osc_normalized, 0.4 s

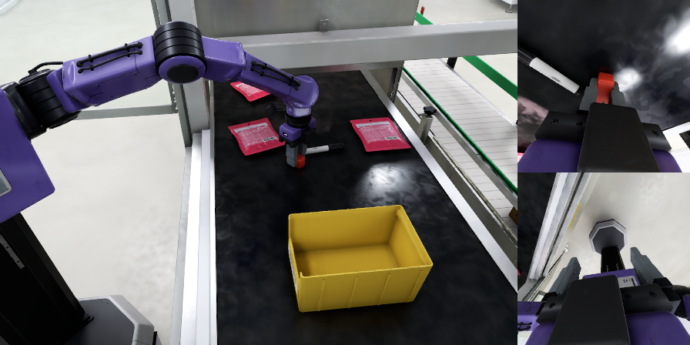R 359 6 384, 0 0 -100, 0 -100 0, 94. L 374 700 20, 0 0 -100, -12 -99 0, 25. Camera 824 8 675, -49 58 -65, 77 63 -3

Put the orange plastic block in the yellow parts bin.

[0.000, 0.000, 0.000, 0.000, 0.000, 0.000, -1.00, 0.161, -0.184, 0.383, 0.000, 0.000, -0.129, 0.99]
